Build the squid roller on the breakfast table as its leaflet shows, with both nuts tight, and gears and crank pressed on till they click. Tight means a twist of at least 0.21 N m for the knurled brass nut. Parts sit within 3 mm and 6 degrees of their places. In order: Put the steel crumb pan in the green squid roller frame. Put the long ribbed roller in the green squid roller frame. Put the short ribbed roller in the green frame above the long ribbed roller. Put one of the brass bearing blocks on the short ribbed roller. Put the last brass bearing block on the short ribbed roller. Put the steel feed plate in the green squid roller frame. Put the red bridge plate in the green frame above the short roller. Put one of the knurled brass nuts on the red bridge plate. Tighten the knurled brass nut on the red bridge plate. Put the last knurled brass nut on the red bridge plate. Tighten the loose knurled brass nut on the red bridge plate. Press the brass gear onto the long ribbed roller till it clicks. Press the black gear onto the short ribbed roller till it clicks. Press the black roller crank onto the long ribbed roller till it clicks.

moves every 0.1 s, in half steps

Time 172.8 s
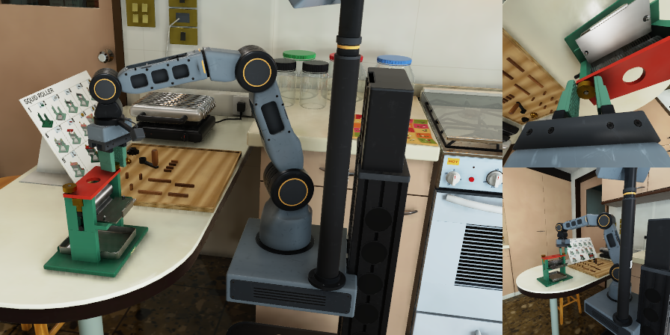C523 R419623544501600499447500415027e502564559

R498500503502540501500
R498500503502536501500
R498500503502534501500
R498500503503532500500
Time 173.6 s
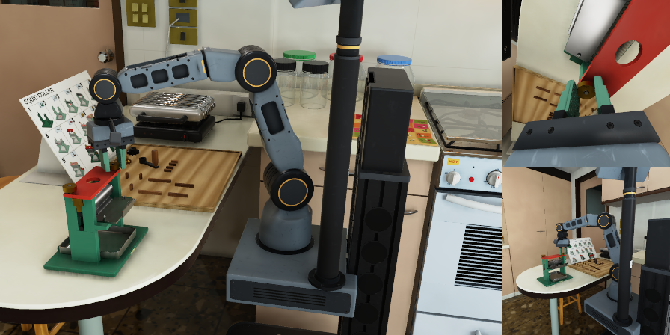C523 R419623544500600499414500450027e502564559

hold
hold
hold
hold
R499500502500504500500
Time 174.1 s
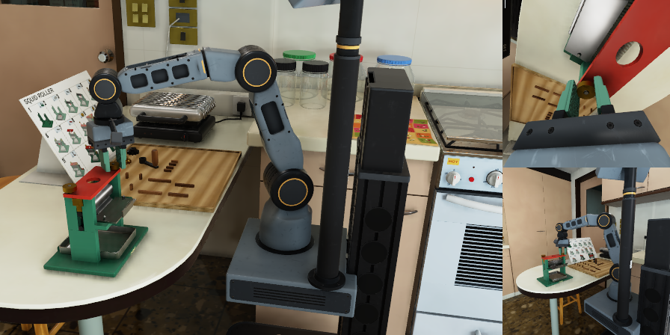C523 R419623544500600499416500446027e502564559

R499500502500512500500
R499500502500512500500
hold
hold
R500500500500502500514
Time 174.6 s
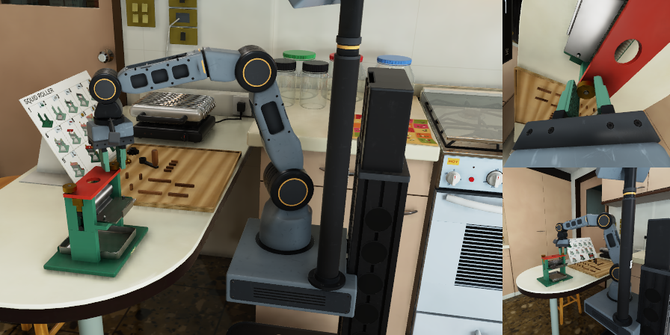C523 R419623544500600499413500450027e502564559

R500500500500502500512
hold
hold
hold
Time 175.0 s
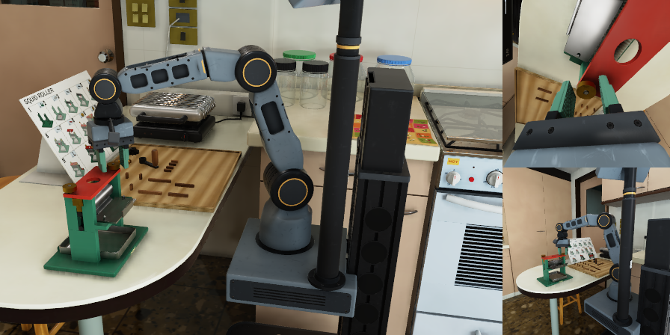C523 R419623544500600499413500451039e502564559

hold
hold
hold
R500478500
R499460504501498498503
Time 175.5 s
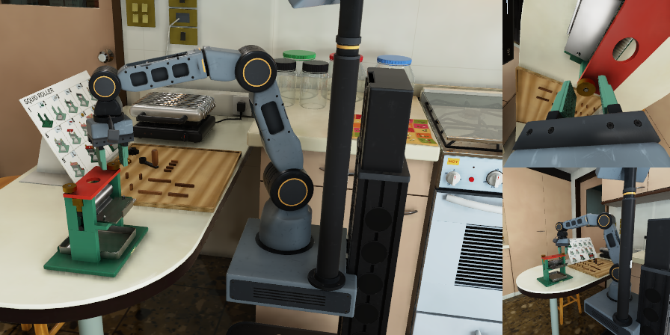C523 R419621544500600499413500451039e502564559

R498458526504484495500
R494470548506468489500
R492486567508456483496
R491498576510450480500
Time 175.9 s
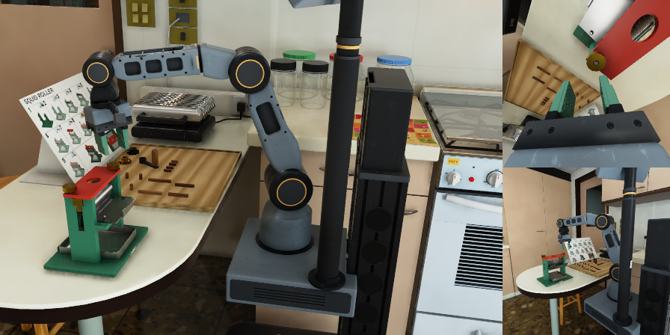C523 R418615555509599505428510431042e499565560

R491506578510448480500
R489508577509448482506
R489510577509448482500
R490514580510448480500
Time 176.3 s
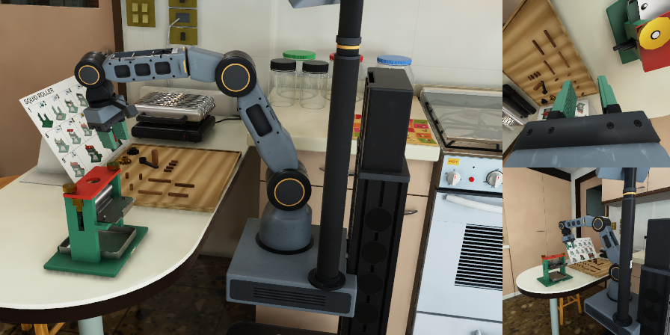C523 R415616569517597515456522413038e491568563

R490516580512448481500
R490520580512446481500
R488522579509446482500
R487526580510446480500
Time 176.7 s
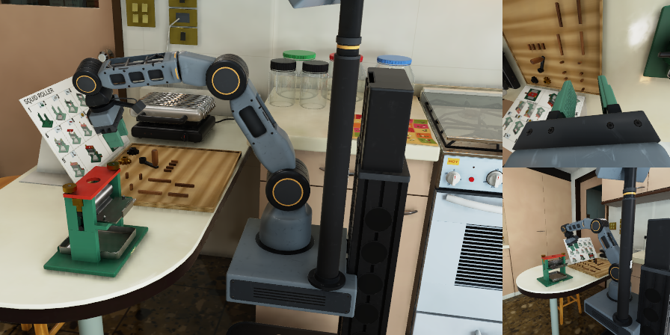C523 R412621588522592532501533405038e487571566

R485528579512448481500
R487528578510448483500
R487528578510446483500
R487530578509446482500
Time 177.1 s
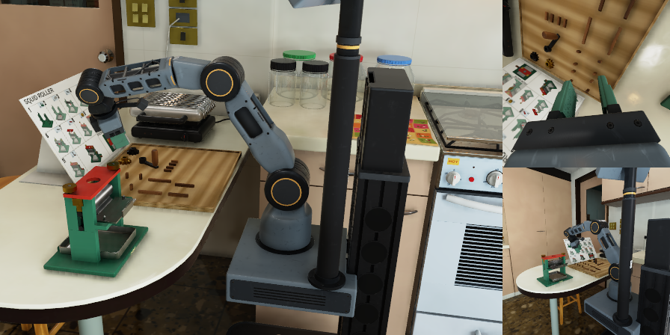C523 R410626602520587545535537414038e483573569

R484530578509448482500
R484528578510448483500
R485530579512446481500
R485530576510446483500
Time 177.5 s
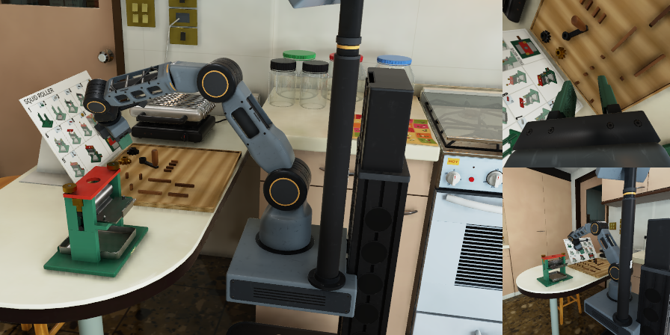C523 R406633621511580559573534441038e482575573

R484530578510446483500
R484528578510446483500
R482530577509446482500
R482530574509448482500
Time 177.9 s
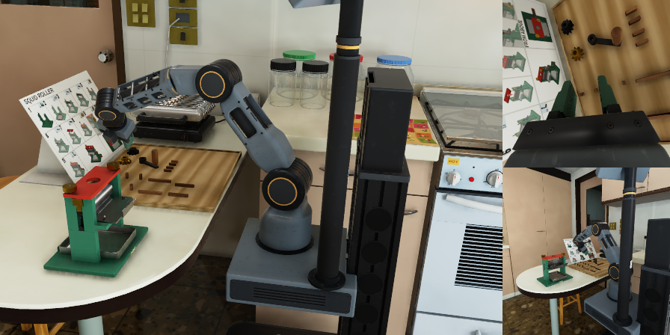C523 R402639637497575566594525475038e481576578

R483530575510446483500
R483530575510446483500
R483530575510446483500
R481530571508448483500
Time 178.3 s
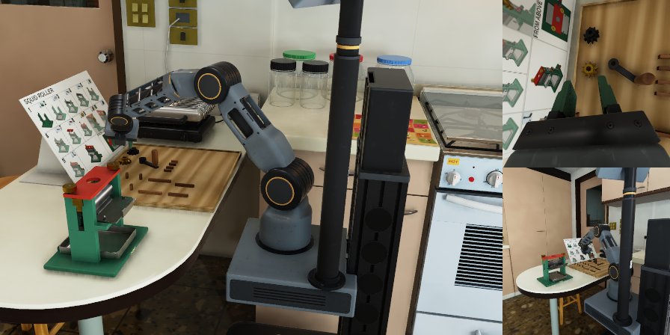C523 R398646653482572567598512514038e480579585

R483528570508450483500
R485526564508452486500
R487520550508462489500
R490514537506472492500
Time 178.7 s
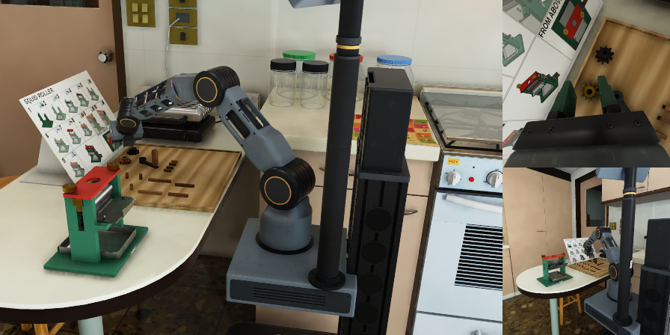C523 R396650664470571564591501541038e478583592

R493506520502484497500
R498502506
hold
hold
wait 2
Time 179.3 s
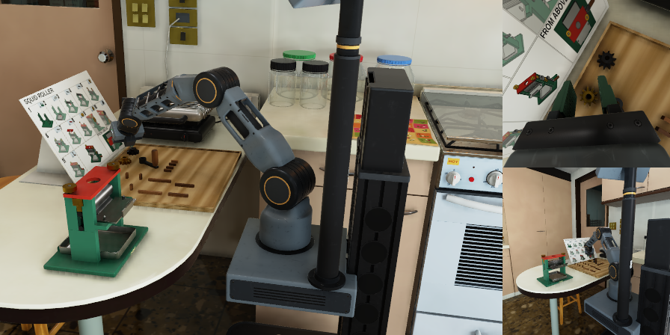C523 R395651666467571563588499547038e478584593

R500514497
R499528494
R498534493
R498532496
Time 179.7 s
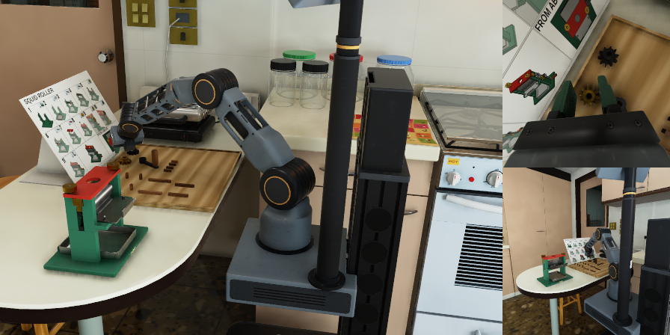C523 R395655666467571563588499547038e477586594

R500530497
R501526498
R500514500
R500506500
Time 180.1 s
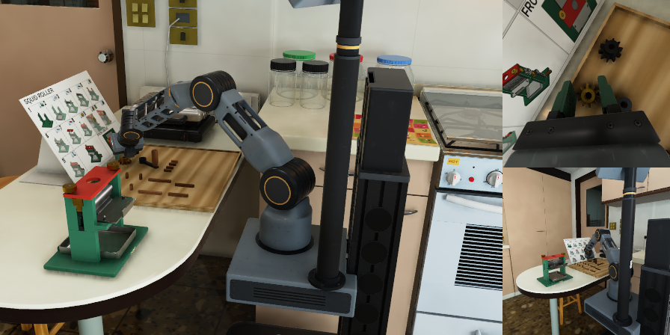C523 R395660665467571563588499547038e476587594

hold
R500500500500500500462
hold
hold
hold
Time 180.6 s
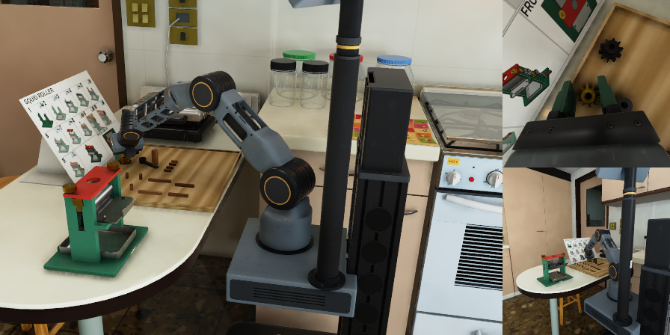C523 R395661665467571563588499547033e476587595

hold
hold
hold
hold
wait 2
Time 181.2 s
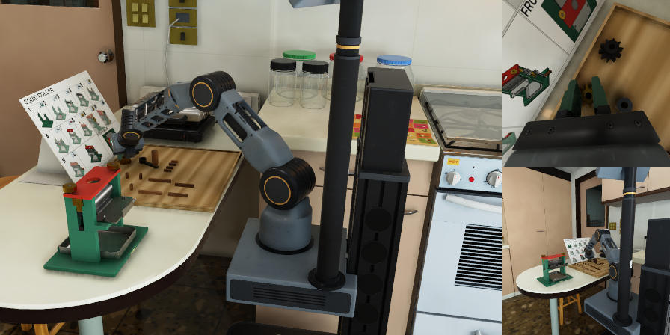C523 R395661665467571563588499547021e476587595

R500478500
R502456497497502500500
R507438478488504499500
R511440453477508498500
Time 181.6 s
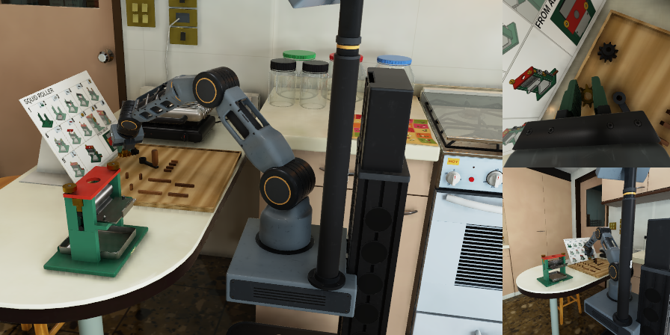C523 R396652663469574559589501545021e478584593

R518462423462512494500
R525488401450514493500
R527502390446516492500
R527500388446518492500
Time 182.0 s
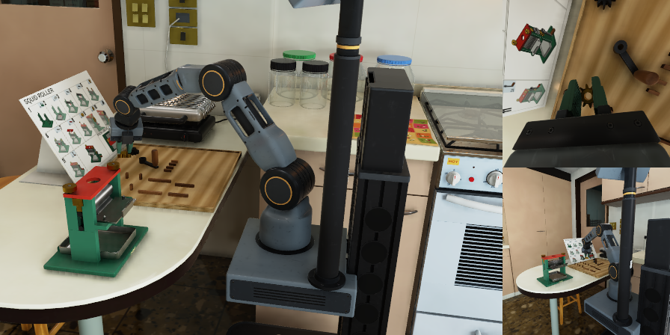C523 R400649645477590538593509535021e483578587

R527500390444518491500
R527500388443518492500
R527500388443516492500
R528498386444516491500
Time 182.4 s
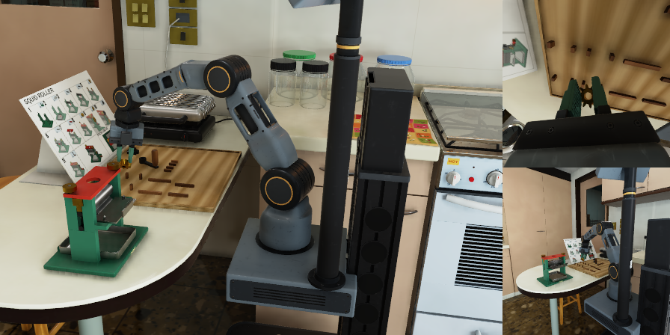C523 R407649619486599499598514517021e486575584

R527496390444518491500
R526496389444518491500
R526494389443518492500
R527494388443518492500
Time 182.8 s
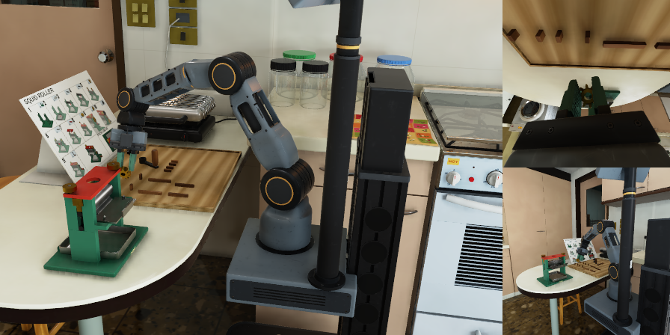C523 R412648599490594467599512502021e489572581

R526492389443518492500
R523492392446516492500
R518498396456514492500
R509504404466510495500
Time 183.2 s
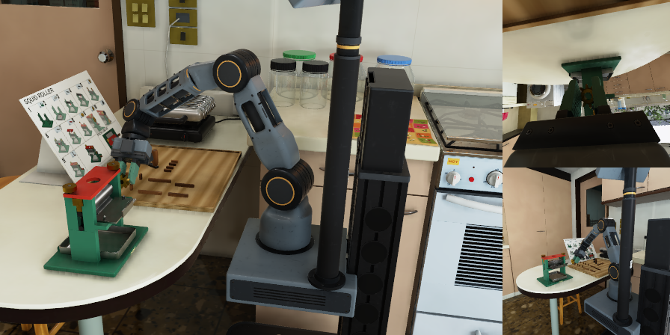C523 R417647574489575435599503486021e492570578

R502508424480506497500
R497510448
R498508473
R500504490498500499500
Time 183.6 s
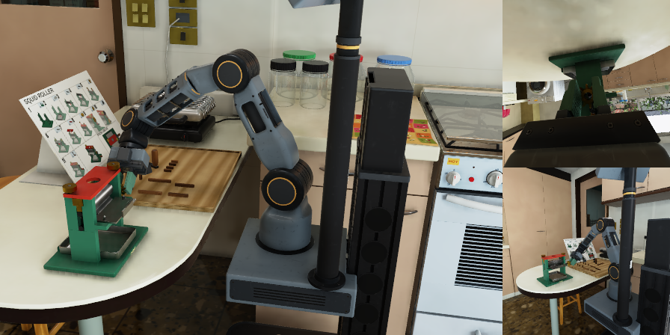C523 R417648565488571430599501484021e491569576

R501500498
hold
hold
R500500500500500497500
R500500500499500494500
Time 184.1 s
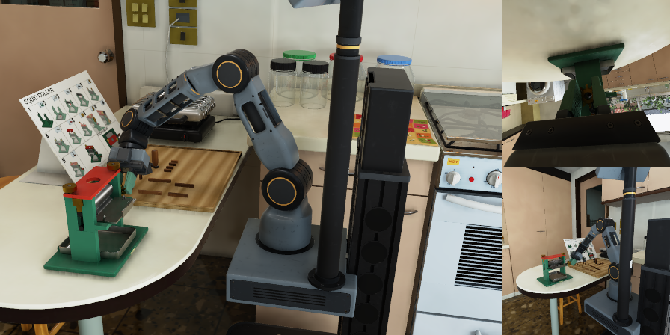C523 R417648565489571430599500484021e491570576

R500500497498500493500
R500500497499500494500
R499500494499500494500
R500500493
